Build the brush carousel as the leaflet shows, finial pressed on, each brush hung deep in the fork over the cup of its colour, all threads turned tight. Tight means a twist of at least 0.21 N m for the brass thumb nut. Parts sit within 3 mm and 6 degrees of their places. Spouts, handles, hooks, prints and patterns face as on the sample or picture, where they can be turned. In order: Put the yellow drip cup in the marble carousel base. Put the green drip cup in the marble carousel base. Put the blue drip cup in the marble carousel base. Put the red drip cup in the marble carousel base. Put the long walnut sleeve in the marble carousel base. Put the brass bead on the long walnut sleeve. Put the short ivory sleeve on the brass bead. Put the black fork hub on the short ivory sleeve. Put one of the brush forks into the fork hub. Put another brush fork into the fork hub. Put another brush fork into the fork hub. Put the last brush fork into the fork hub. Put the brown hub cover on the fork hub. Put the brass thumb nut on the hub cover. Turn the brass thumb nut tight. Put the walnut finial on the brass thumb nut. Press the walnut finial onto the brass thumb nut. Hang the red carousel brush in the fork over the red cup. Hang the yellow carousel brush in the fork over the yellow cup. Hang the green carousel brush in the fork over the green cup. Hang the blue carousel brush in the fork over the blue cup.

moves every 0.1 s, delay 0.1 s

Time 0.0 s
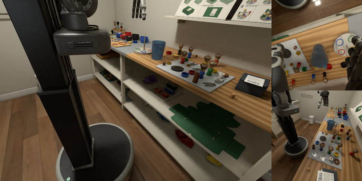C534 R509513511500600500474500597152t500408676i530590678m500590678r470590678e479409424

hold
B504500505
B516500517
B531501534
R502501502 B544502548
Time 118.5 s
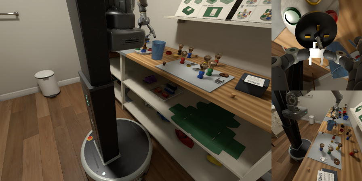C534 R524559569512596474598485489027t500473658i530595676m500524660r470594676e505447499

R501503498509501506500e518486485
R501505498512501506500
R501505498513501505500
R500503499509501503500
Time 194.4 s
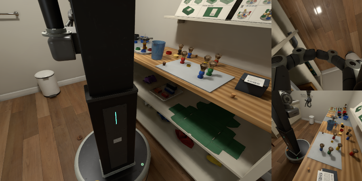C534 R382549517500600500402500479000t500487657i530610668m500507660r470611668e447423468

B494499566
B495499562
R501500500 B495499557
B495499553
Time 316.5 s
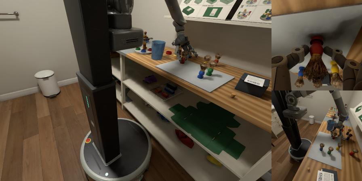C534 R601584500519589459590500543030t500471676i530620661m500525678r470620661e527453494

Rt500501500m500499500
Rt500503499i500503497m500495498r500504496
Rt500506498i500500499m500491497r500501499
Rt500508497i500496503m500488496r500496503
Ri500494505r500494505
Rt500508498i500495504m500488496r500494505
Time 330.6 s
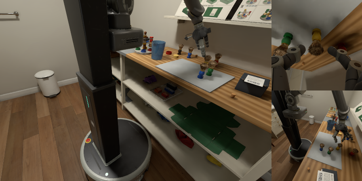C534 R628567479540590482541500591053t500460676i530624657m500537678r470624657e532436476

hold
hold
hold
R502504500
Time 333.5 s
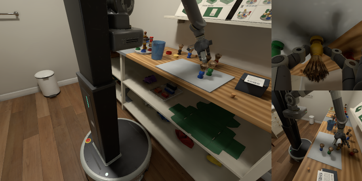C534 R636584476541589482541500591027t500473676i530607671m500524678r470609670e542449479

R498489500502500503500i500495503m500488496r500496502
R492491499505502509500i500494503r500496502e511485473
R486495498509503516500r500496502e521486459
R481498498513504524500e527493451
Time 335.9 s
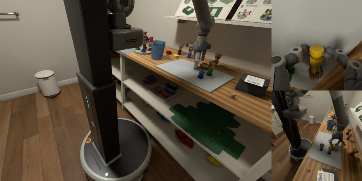C534 R620588476508600496549500587043t500466676i530622660m500533678r470623659e552445461

hold
Rt500505500i500504496m500496500r500501499
Rm500495500
Rt500505500
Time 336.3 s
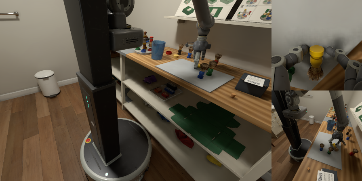C534 R620588476508600496549500587040t500467676i530621660m500531678r470624657e552445461

Rt500505500m500495500
Rt500505500m500495500
Rt500501500m500499500
Rt500502499i500503497m500497499r500497502
Ri500502499r500496504
Rt500503499i500501499m500496499r500494505
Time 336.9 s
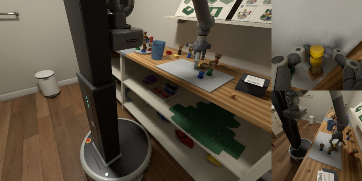C534 R620588476508600496549500587032t500471676i530619662m500528678r470623659e552445461

Ri500501499r500495504
Ri500498501
R500499500i500497503r500497502
R501493500i500496503
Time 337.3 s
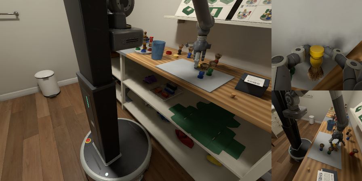C534 R620588476508600496549500587032t500471676i530619662m500527678r470617663e552445461

R502486499
R502479498
R503474497
R505471497
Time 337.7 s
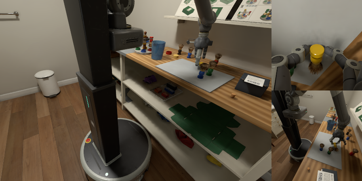C534 R622579476508600496549500587032t500472676i530616664m500527678r470616664e549440459

R506471497
R507471496
R508471496
R505475500500501500500
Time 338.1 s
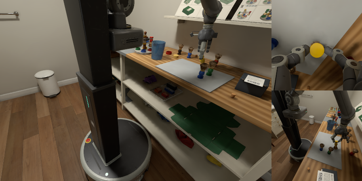C534 R624566474508600496549500587032t500472676i530616664m500527678r470616664e546434456

R500480507500502500500
R492488522501505500500
R486493537502508500500
R481495549503510500500
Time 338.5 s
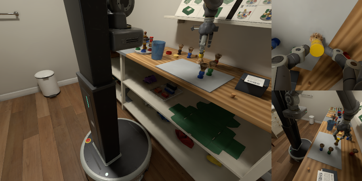C534 R622560483508600497555498583032t500472676i530616664m500527678r470616664e542432459

R479495555503511500500
R477495557503512500500
R476494557504512501500
R475494556504512501500
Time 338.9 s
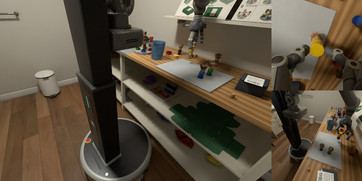C534 R611558508507600501569495572032t500472676i530616664m500527678r470616664e535432469

R474494554504512500500
R471494554504512500500e479503523
R470494554504512501500e478504523
R469494553504512501500
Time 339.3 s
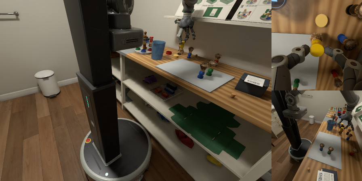C534 R598555532507600505582492557032t500472676i530616664m500527678r470616664e526434479

R468495551504513501500
R466495550504513501500
R464494550504512501500
R463494549504512501500
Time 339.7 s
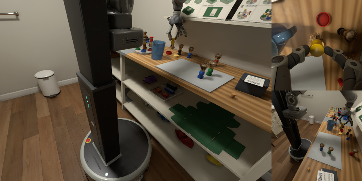C534 R583553554507599509592490539032t500472676i530616664m500527678r470616664e516436488

R462494547504512501500
R461494546504512502500
R460494546504512502500
R459494545504512502500
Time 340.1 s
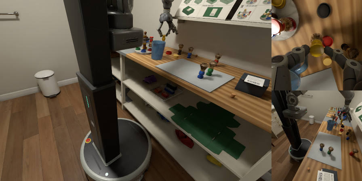C534 R565550575506599513598491520032t500472676i530616664m500527678r470616664e506440495

R457494544504511502500
R457494543504512502500
R458495543504512502500
R459495543504511502500
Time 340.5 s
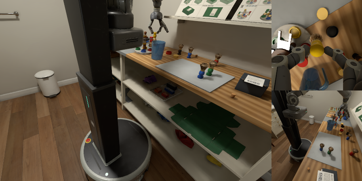C534 R546548594506598517600494501032t500472676i530616664m500527678r470616664e496445501

R461496541503511502500
R468501532503509502500
R477509522502506502500
R488518506502503501500
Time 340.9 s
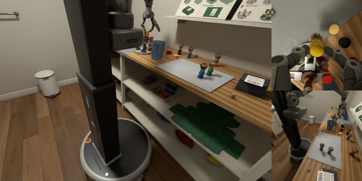C534 R531549608506598520599497487032t500472676i530616664m500527678r470616664e490454507

R495523493
R498518486
R498509486
R498503491
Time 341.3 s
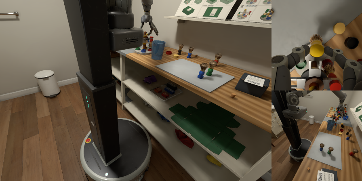C534 R530557604506598521599497487032t500472676i530616664m500527678r470616664e488452506

hold
hold
R501500500
hold
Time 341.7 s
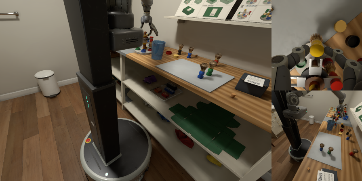C534 R529557604505598521599497487032t500472676i530616664m500527678r470616664e488451506

hold
R500499498496501501500t500504499i500498501m500493498r500498502
R500499497492501501500i500495503r500495504
R500499497491500501500i500494504m500493498r500493505
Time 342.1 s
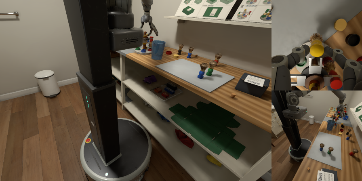C534 R529556603505599515599497486031t500472676i530613666m500527678r470614666e488454507

R499499497492500501500i500494504r500495503
R499499494i500495503r500497502
R499500492i500496502r500497502
R498499491500500501500
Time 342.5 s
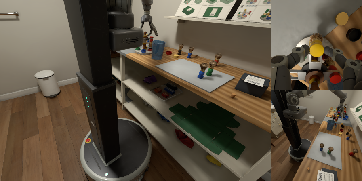C534 R529556600504600508599497486031t500472676i530607670m500527678r470609669e489456508

R498500491
R499501490
R499500489
R498500490
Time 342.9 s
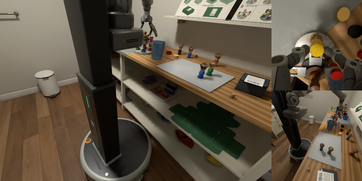C534 R528557596503600508599498486031t500472676i530606670m500527678r470607670e488452506

R499500493
R499500495
R500499497
hold
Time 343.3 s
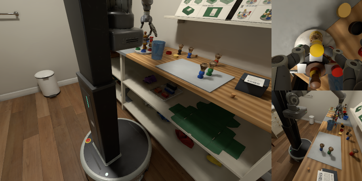C534 R528557594503600508599498486031t500472676i530606670m500527678r470607670e487450505

hold
hold
R500500499t500502499m500497499
Rt500501500m500499500
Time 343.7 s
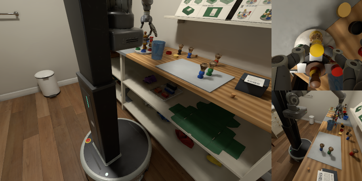C534 R528557593503600508599498486031t500472676i530606670m500527678r470607670e487450505

R500500499t500498500m500502500
Rt500497500m500503500
Rt500496500m500504500
Rt500496500i500501499r500501499
Ri500510494r500509494
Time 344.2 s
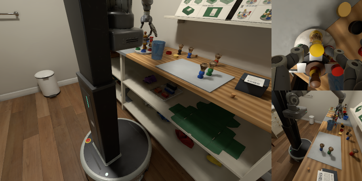C534 R528557593503600508599498486039t500468676i530606670m500531678r470607670e487450505

Ri500512493r500513491
Ri500511493r500513490
Ri500509493r500509493
Ri500507494r500506495
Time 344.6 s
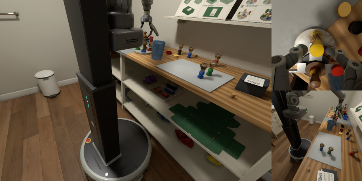C534 R528557593503600508599498486042t500466676i530619662m500532678r470621660e487450505

hold
R500496500
R500489500
R501477499i500501499
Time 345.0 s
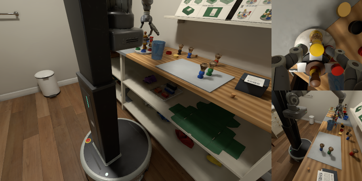C534 R528555593503600508599498486042t500466676i530624658m500532678r470624657e487449505

R502463497500499499500e495486492
R506455490499497499500t500494500m500506500
R511454480499494499500
R520464469499490498500
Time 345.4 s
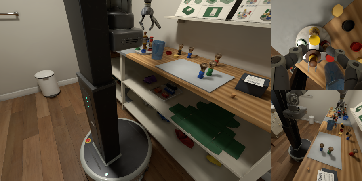C534 R531537589505600508599496491049t500463676i530624657m500536678r470624657e486439498

R526480458498486497500
R530495451497484496500
R532506449497484496500
R533511449497484496500
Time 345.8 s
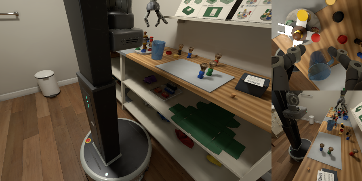C534 R544533569509599507599490514053t500461676i530625657m500537678r470624657e490426487

R532513448497484496500
R531513449497483496500
R532512449496483496500
R532512449496484496500
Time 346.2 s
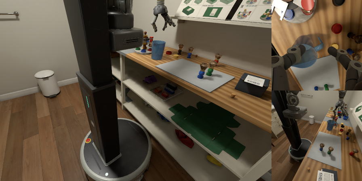C534 R559539546513599506591486540053t500460676i530625657m500537678r470624657e496419477

R532512449497484496500
R532512448496484496500
R532512448496484496500
R532513449496484496500e515496486
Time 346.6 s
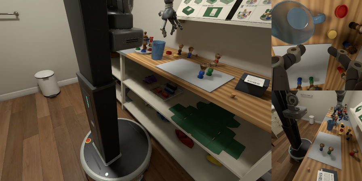C534 R573544524518598505577483562053t500460676i530625657m500537678r470624657e503415468

R532513449496484496500e516497487
R532512449495484497500
R532512449495484497500
R532512449495484496500
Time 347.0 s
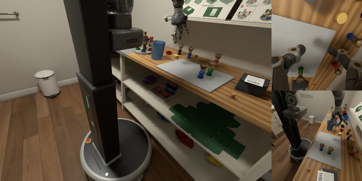C534 R588550501522598504558484580053t500460676i530625657m500537678r470624657e512415462

R532512449495485496500
R531513448495485497500
R532513448495484497500
R532512449495484496500
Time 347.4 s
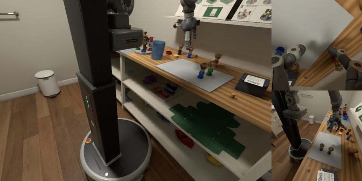C534 R603555479526597502535488593053t500460676i530625657m500537678r470624657e523416453

R531512449495484496500
R531512449495484497500
R532512449494485497500
R529512454495487497500
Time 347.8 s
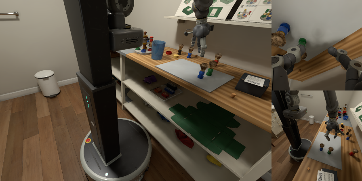C534 R617561457530595501511495599053t500460676i530625657m500537678r470624657e535419442

R523511464496489497500
R515511476497492498500
R507512488498496499500
R502511496
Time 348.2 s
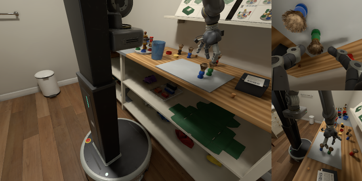C534 R625566445532595501498499600053t500460676i530625657m500537678r470624657e542423435

hold
hold
hold
hold
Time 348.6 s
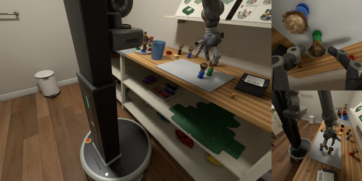C534 R625568445533595501499500600053t500460676i530625657m500537678r470624657e543424435

hold
R500500501
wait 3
R501505500
R503511500
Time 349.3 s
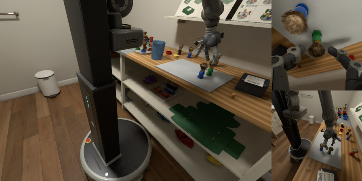C534 R625568445533595501499500600053t500460676i530625657m500537678r470624657e544424435

R506519500
R509525500t500505500m500495500
R509527500
R508524501t500505500m500495500
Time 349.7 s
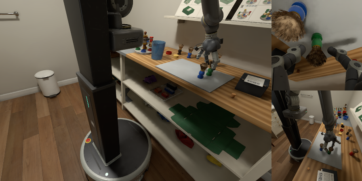C534 R629578445532595501499500600047t500463676i530625657m500534678r470624657e551431437

R506518500m500497499
R504511500t500505499i500496503m500492498r500498502
Rt500502499i500500501m500498499r500500499
Rt500505499i500498502m500494499r500499501
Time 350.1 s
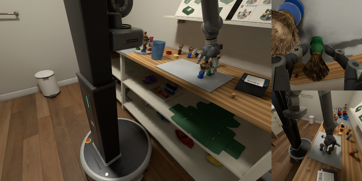C534 R630584445532595501499500600037t500467676i530622659m500528677r470623659e555436438

R500499500t500500501i500503498m500502501r500502498
Rt500503500m500499501r500503497
Rt500504500m500498501
Rt500505500m500496500
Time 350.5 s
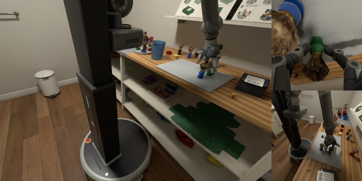C534 R630584445533595501499500600034t500470676i530625657m500528678r470621660e555436438

Rt500505500m500496500
Rt500504500m500496500
Rt500501499i500499501m500497499
Rt500504499i500497503m500492498r500501499
Rt500507498i500492507m500488496r500496503
Rt500507498i500491508r500493506
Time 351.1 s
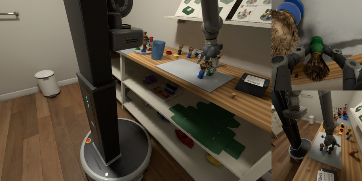C534 R630584445533595501499500600028t500473676i530623658m500525678r470620661e554436438

Rt500508498i500491507m500489497r500493505
Ri500491507r500495503
R500500500i500492505r500496503
Ri500493505r500493504
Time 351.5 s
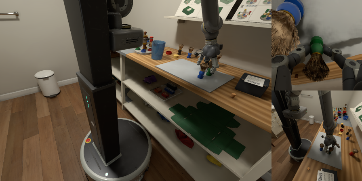C534 R630584445533595501499500600027t500473676i530612667m500524678r470610668e555436438

hold
R502499500500500504500i500495503r500496502
R504498500500500509500i500500499r500495502
R507498499500500514500i500501499m500488496r500494503e511512489
